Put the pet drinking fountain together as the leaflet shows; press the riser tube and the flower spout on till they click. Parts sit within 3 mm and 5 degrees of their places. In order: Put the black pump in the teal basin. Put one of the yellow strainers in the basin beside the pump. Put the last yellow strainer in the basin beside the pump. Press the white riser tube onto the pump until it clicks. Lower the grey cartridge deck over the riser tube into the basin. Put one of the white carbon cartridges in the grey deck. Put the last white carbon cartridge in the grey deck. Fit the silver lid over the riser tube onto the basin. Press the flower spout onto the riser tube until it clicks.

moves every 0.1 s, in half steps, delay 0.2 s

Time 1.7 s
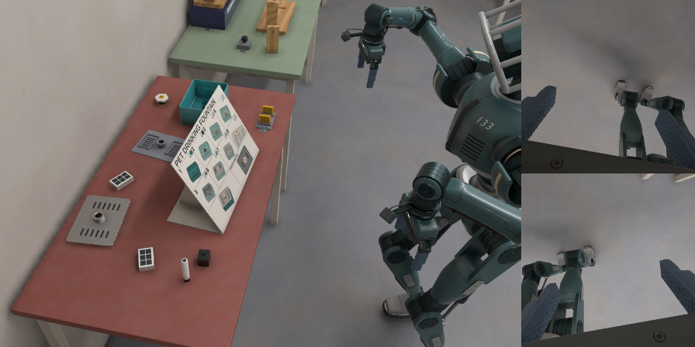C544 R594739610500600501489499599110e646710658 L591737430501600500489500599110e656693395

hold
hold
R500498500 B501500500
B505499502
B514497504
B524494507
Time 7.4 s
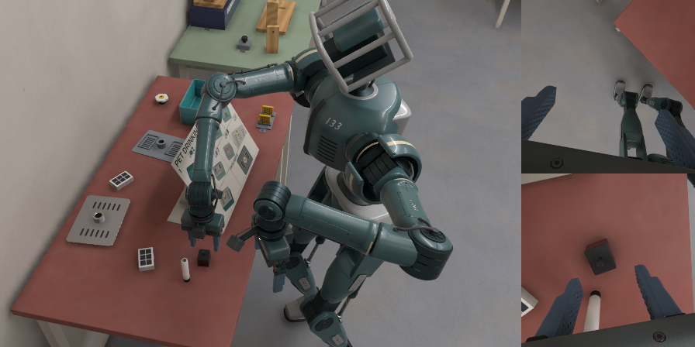C544 R468800477500600500598500478059e476709543 L511737415501600500468500595110e581693395

hold
hold
R496518506500488500500
R492538510498476500500
R492554510498480498500
R494562508500488500487
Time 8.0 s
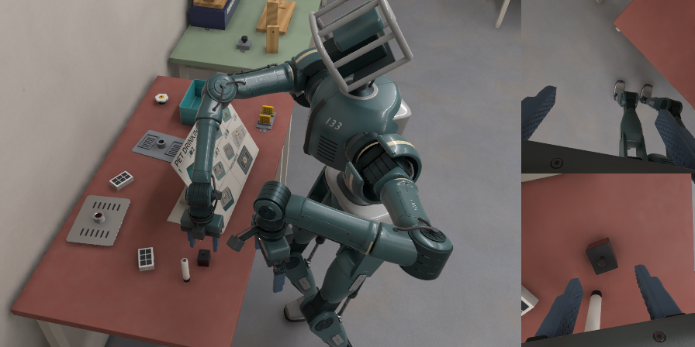C544 R467801478500600500598500481059e476709543 L511737415501600500468500595110e581693395

R498556504
R500542500
R500522500
hold
hold
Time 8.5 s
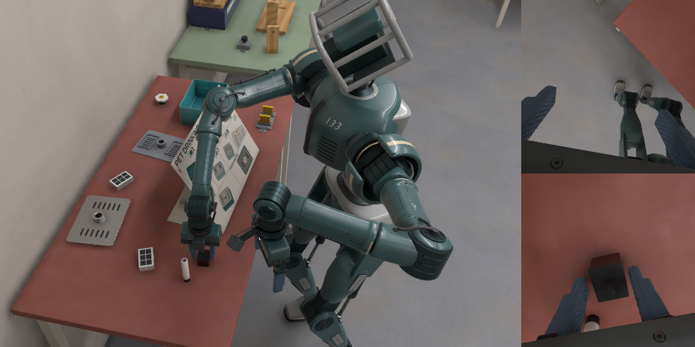C544 R466816479500600500600500492046e477720542 L511737415501600500468500595110e581693395

R500500500500500500460
R500500500500500500460
R500500500500500500460
R500500500500500500464
hold
hold
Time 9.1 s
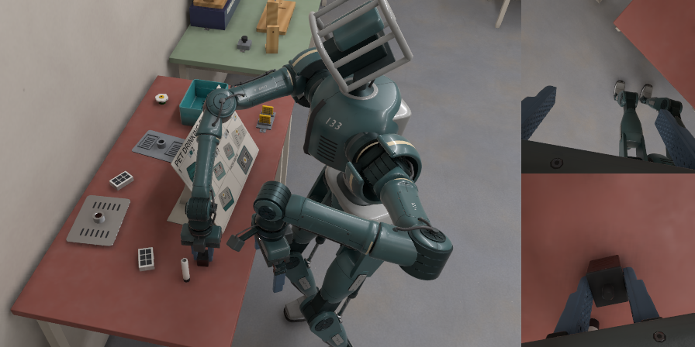C544 R466816479500600500600500492034e477720542 L511737415501600500468500595110e581693395

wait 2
R500470500
R500438500
R500404502e493426518
R502384504
R500370508500502498500
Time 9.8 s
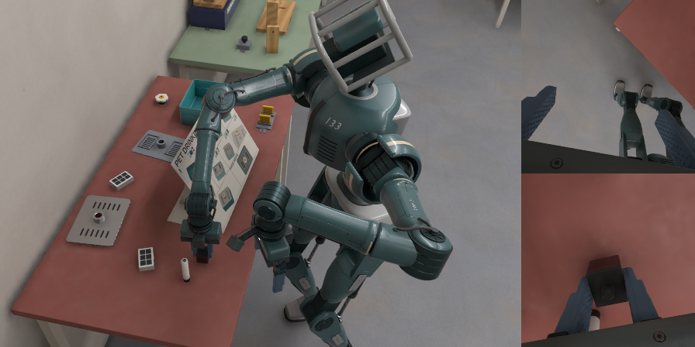C544 R466809479500600500600500492033e476715543 L510737415501600500468500595110e581693395

R499372512
R499372516
R501374522
R499378532
R496382542e512434553
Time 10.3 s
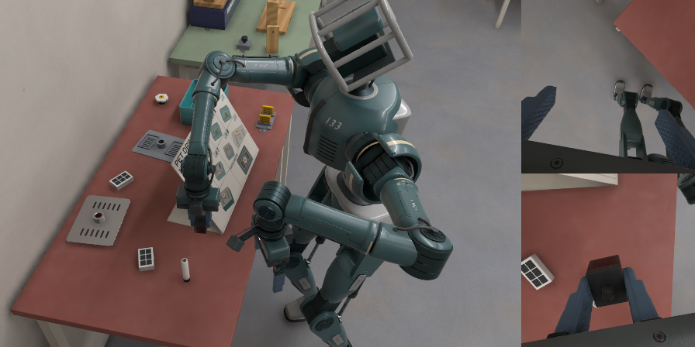C544 R465772483500600499600500491033e475690554 L511737415501600500468500595110e581693395

R495392562500502500500e513438567
R497408580e512448585
R494442602e508468600
R491474618e507484612
R489494628502502500500e513496619
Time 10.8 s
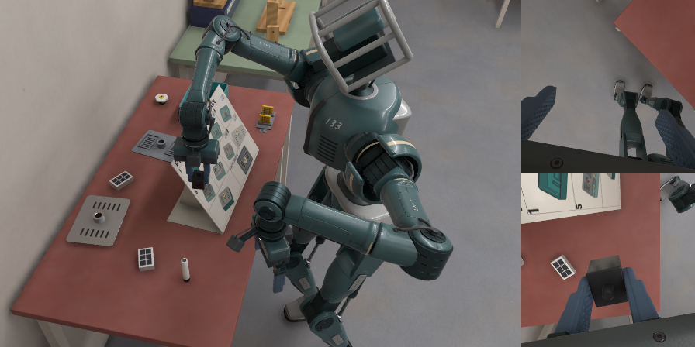C544 R464744499500600499599500489033e478676576 L511737415501600500468500595110e581693395

R489500630e519506619
R491500628e525516617
R491502628e533522615
R491502630e541530612
R491502630502502500500e548538608
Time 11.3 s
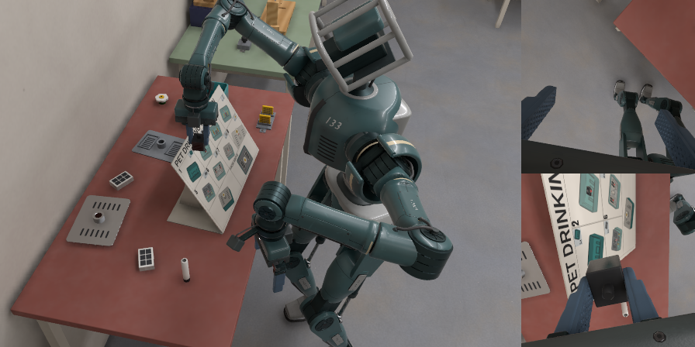C544 R462742530500600499599500488033e482677602 L511737415501600500468500595110e581693395

R491502630e552546600
R491502630502502500500e558552593
R491502628e560560585
R491502630500502498500e561564573
R491502630
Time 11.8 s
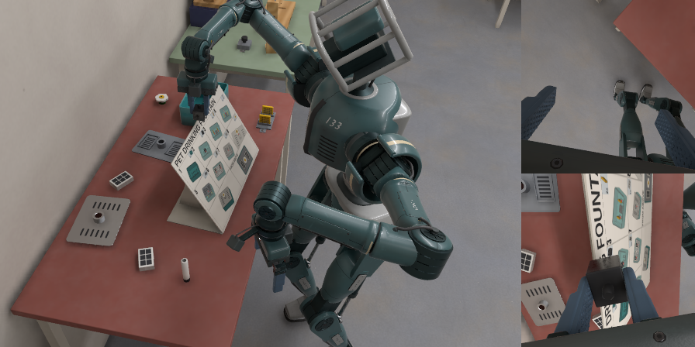C544 R460742564500600499599500487033e496688631 L511737415501600500468500595110e581693395

R491502630502502500500
R491502628
R491502630502502500500
R493502630
R492500632
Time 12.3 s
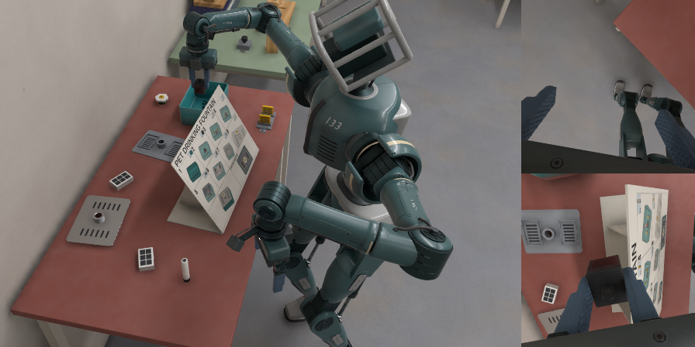C544 R457742602500600499599500486033e514711649 L511737415501600500468500595110e581693395

R493500630502502498500
R491504630
R491512628502502500500
R491524626
R493552610502502500500
